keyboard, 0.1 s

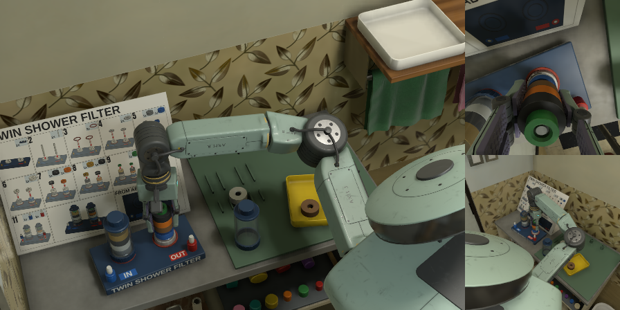R -206 1353 1134, -1 100 0, 100 1 4, 42. Base. Camera 1443, -2 71 70, 100 3 0

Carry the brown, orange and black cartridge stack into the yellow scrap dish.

> r14 x8
